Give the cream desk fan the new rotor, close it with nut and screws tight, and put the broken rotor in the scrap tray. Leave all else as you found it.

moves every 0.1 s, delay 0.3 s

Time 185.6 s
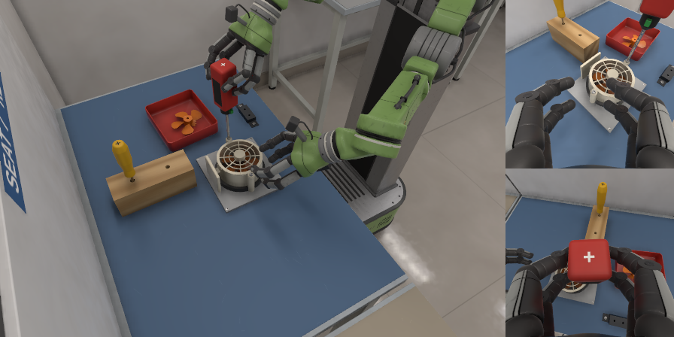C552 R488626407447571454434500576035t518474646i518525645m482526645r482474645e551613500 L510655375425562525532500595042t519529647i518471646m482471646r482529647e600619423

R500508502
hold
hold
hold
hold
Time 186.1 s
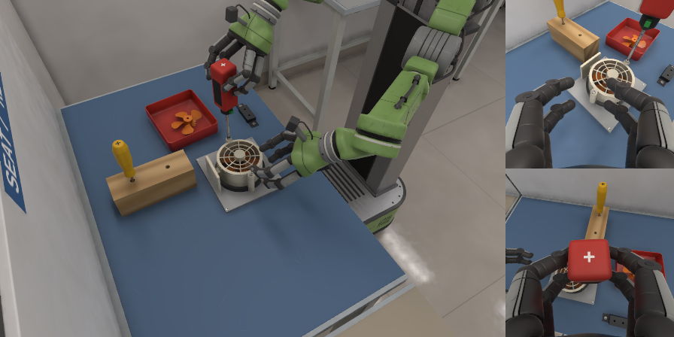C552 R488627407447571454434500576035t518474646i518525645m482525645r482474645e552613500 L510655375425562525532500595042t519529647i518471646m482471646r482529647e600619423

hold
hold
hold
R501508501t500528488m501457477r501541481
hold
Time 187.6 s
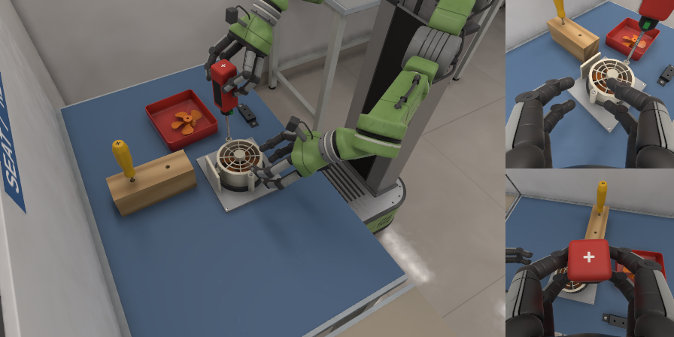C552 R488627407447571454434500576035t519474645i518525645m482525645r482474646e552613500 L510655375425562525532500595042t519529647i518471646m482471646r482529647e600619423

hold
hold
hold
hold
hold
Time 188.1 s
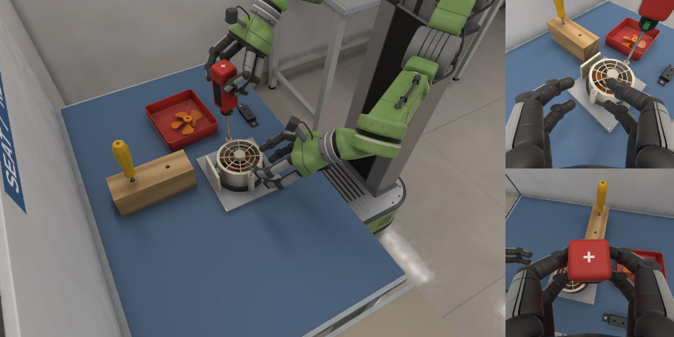C552 R488627407447571454434500576035t519474645i518525645m482525645r482474646e552613500 L510655375425562525532500595042t519529647i518471646m482471646r482529647e600619423

hold
hold
hold
hold
hold
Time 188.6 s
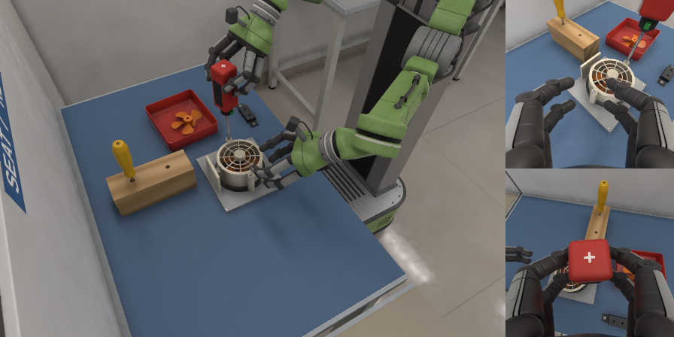C552 R488627407448572454433499575035t519474645i518525645m482526646r482475645e552613500 L510655375425562525532500595042t519529647i518471646m482471646r482529647e600619423

hold
R500503501
R500500502
R500500502500498500500i501459478m501457476r501540481
R500499502500494500500
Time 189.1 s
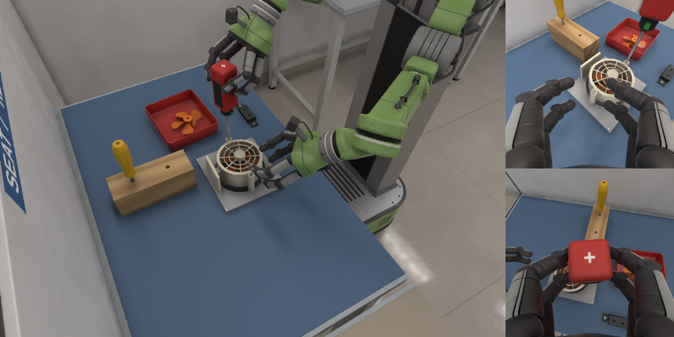C552 R488627407447572454434499575035t519474645i518525645m482526646r482475645e552613500 L510655375425562525532500595042t519529647i518471646m482471646r482529647e600619423

R500499502500493500500
R500499502499493500500
R501498502499495500500
R500496501
R500493501
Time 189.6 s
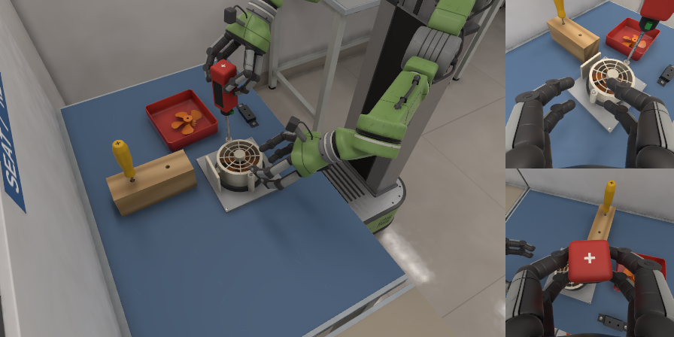C552 R488627407453572450426499568035t519474645i518525645m482526646r482474645e551613501 L510655375425562525532500595042t519529647i518471646m482471646r482529647e600619423

R501492501
R501494501
hold
hold
hold
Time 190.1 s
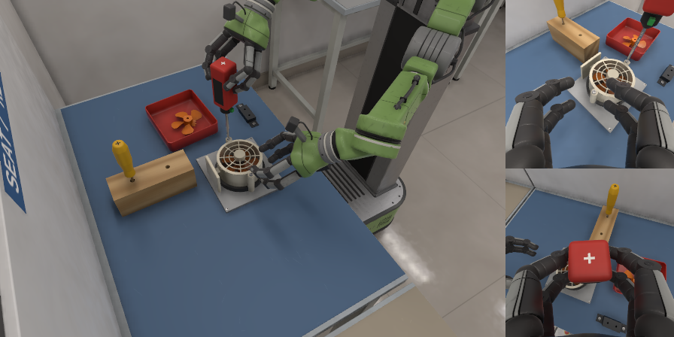C552 R488625407454572448424499565035t519474645i518525645m482525646r482474645e551613502 L510655375425562525532500595042t519529647i518471646m482471646r482529647e600619423

R500489501 L505494493i500499500m500499500
R499481499500501500500 L509488484t500501500i500498500m500498500r500501499
R492482489500504500500 L511484479
R483488477501508499500 L512483478t500502500i500498500m500498500r500502500
R476492468501511499500 L512483477
R473496464500512500500 L512484478t500502500i500498500m500498500r500502500
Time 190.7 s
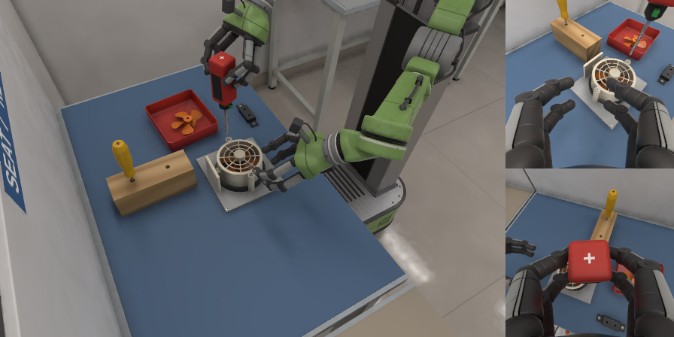C552 R487621407454572448425499566035t519474645i518525645m482525646r482474645e550611500 L512652371425561525532500595043t519529647i518470646m482471646r482529647e600618421

R472497463500512500500 L512483478r500502500
R473496464499512500500 L512483479t500502500r500502500
R473495464499512501500 L512484481t500501500
R472496468499511501500 L510487485
R472497483499509501500 L506492492
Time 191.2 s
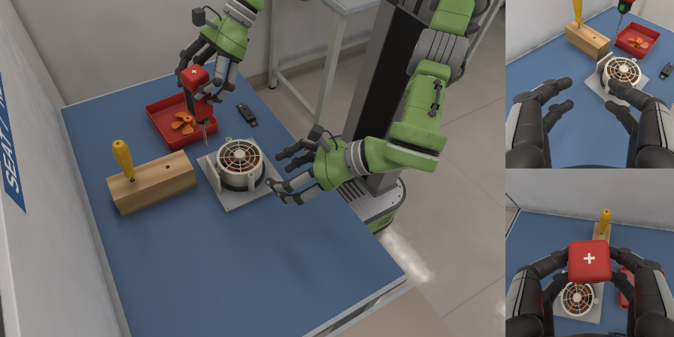C552 R476619392447574458437499578035t519474645i518525645m482525646r482474646e541600480 L518645360425561525532500595048t519532647i518468646m482468646r482531646e598613412

R472499502499507501500
R477502520 L500498503500500500500
R482505529499501501500i501459478m501457476r501541481
R491511522i501459478m501457476r501541481
R497513509i501459478m501457476r501541481
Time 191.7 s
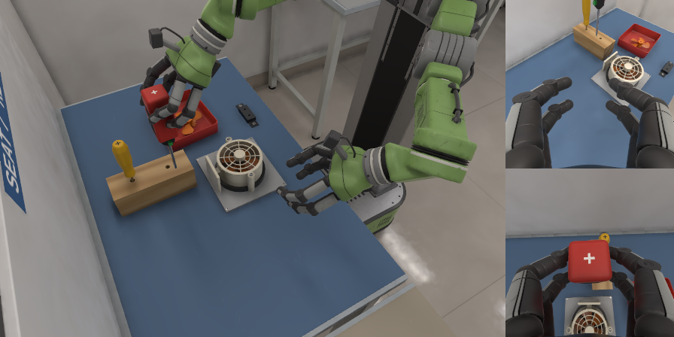C552 R458618377439573470455499589035t519474645i518525645m482525646r482474646e532585464 L522639351425561525532500595049t519533647i518468646m482468646r482533647e598610407

R500509501i501459478m501457476r501541481
R501503500i501459478m501457476r501541481
Ri501459478m501457476r501541481
Ri501459478m501457476r501541481
R501497503i501459478m501457476r501541481
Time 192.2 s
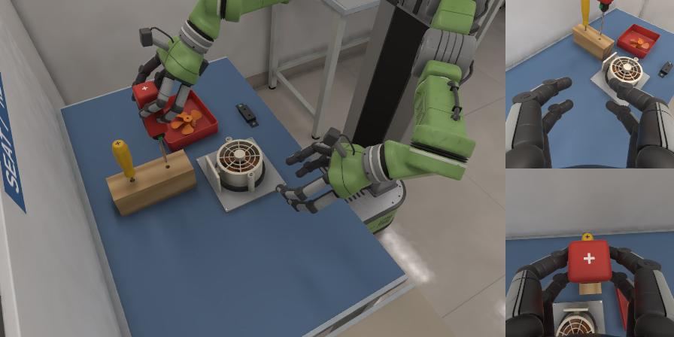C552 R453623385438573470456499590035t519474645i518525645m482525646r482474646e530591469 L522638352425561525532500595049t519533647i518468646m482468646r482533647e598610407

Ri501459478m501457476r501541481
Ri501459478m501457476r501541481
R502498502i501459478m501457476r501541481
Ri501459478m501457476r501541481
Ri501459478m501457476r501541481
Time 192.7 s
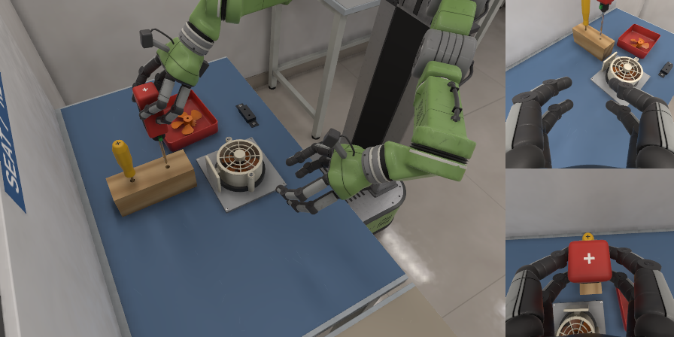C552 R453624385438573470456499590035t519474645i518525645m482525646r482474646e531591469 L522639351425561525532500595049t519533647i518468646m482468646r482533647e598610407

Ri501459478m501457476r501541481
Ri501459478m501457476r501541481
R500501503i501459478m501457476r502541481
R500507503i501459478m501457476r502541481
R500512502499499500500i501459478m501457476r502541481
R501512502i501459478m501457476r502541481
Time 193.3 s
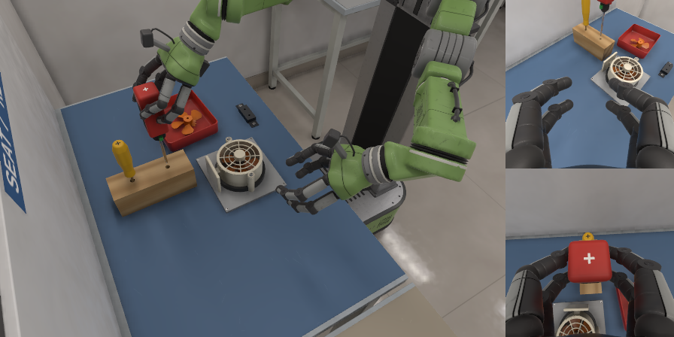C552 R453624385438573470456499590035t519474645i518525645m482525646r482474646e531591469 L522639351425561525532500595049t519533647i518468646m482468646r482533647e598610407

R501514502i502459478m501457476r502541481
R501519502i502459478m501457476r502541481
R501523502i502459478m502457476r502541481
R501523502i502459478m502457476r502541481
R501519502i502459478m502457476r502541481
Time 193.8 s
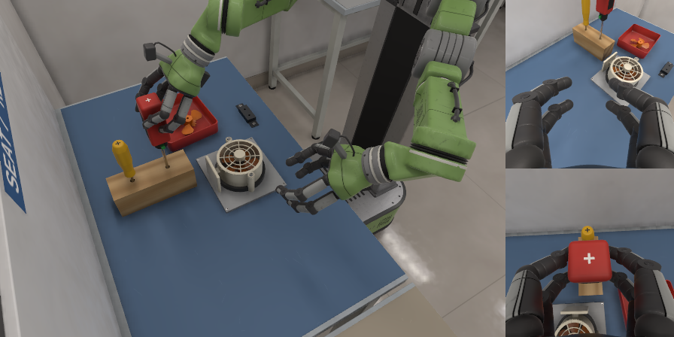C552 R453632385438573469455500589035t519474645i518525645m482525646r482474646e531595471 L522639351425561525532500595049t519533647i518468646m482468646r482533647e598610407

R501512502i502459478m502457476r502541481
R501507502t499515495i501477492m501476491r501522493
Rt500501500i500499500m500499500r500501500
Rt500499500i500501500m500501500r500499500
Rt500499500i500501500m500501500r500499500
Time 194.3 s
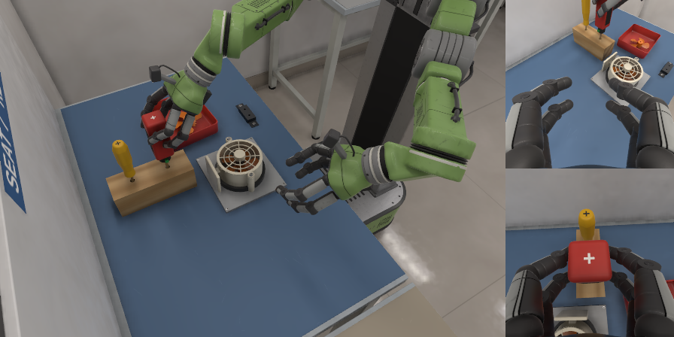C552 R453642385438573469455500589035t519474646i518525645m482525646r482474646e531598471 L522639351425561525532500595049t519533647i518468646m482468646r482533647e598610407

Rt500499500i500501500m500501500r500499500
Rt500498500i500502500m500502500r500498500
Rt500491500i500510500m500509500r500491500
Rt500488500i500513500m500512500r500488500
Rt500491500i500510500r500490500
Rr500495500
hold
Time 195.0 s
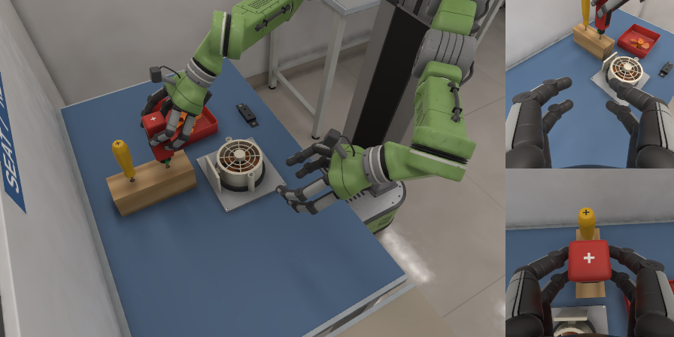C552 R453643385438572469455500589046t519468646i518530646m482530646r482469646e531599471 L522639351425561525532500595049t519533647i518468646m482468646r482533647e598610407

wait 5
R500499501
hold
R501500501
hold
hold
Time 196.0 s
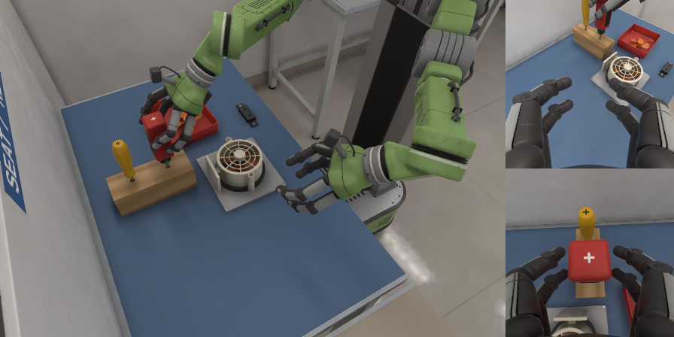C552 R453643385438572469455500589064t519460646i518540646m482540646r482460646e531599471 L522639351425561525532500595049t519533647i518468646m482468646r482533647e598610407

R508490505
R515481509
R519473511
R521468512
R522462512
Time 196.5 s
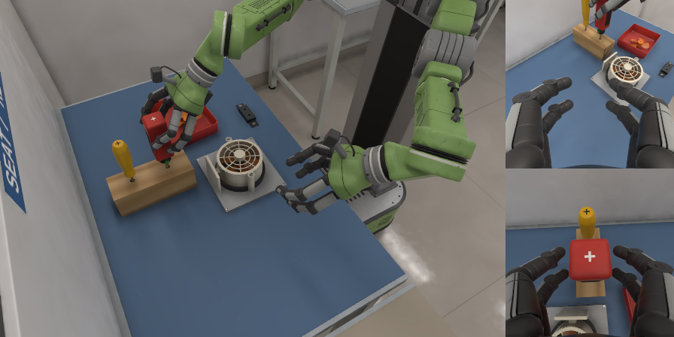C552 R453643385438573469455500589064t519460646i518540646m482540646r482460646e532599472 L522639351425561525532500595049t519533647i518468646m482468646r482533647e598610407

R521459511
R517465509
R512475507
R506486505
hold
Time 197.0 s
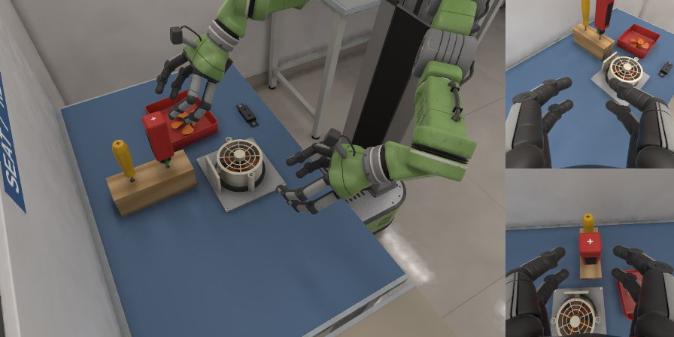C552 R465624391438572469455500589064t519460646i518540646m482540646r482460646e538599477 L522639351425561525532500595049t519533647i518468646m482468646r482533647e598610407

hold
hold
hold
Re498503496
hold
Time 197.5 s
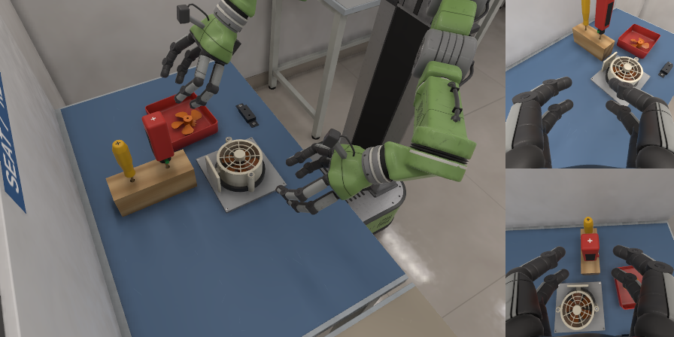C552 R468617393438572469455500589064t519460646i518540646m482540646r482460646e540597477 L522639351425561525532500595049t519533647i518468646m482468646r482533647e598610407

hold
hold
hold
hold
hold
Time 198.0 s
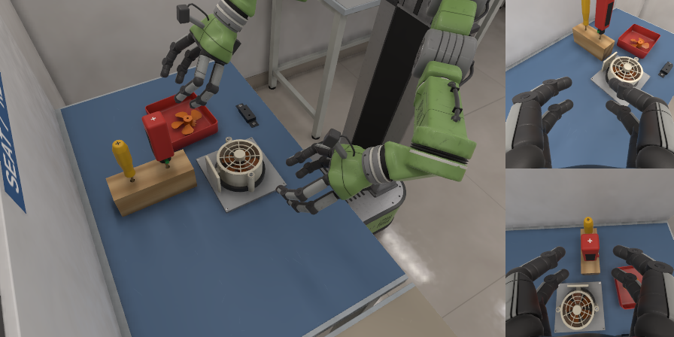C552 R468617393438573469455500589064t519460646i518540646m482540646r482460646e539598477 L522639351425561525532500595049t519533647i518468646m482468646r482533647e598610407

hold
hold
hold
hold
hold
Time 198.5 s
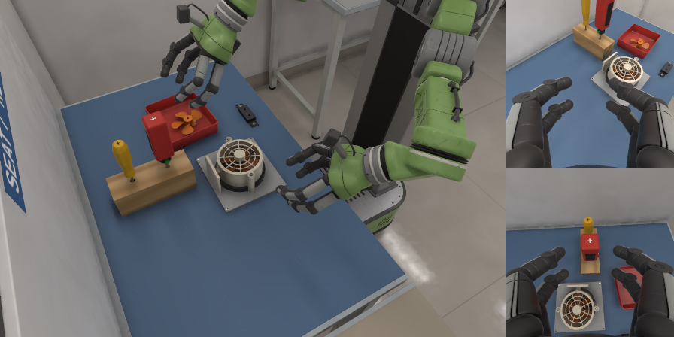C552 R468617393438573469455500589064t519460646i518540646m482540646r482460646e540598477 L522639351425561525532500595049t519533647i518468646m482468646r482533647e598610407

done
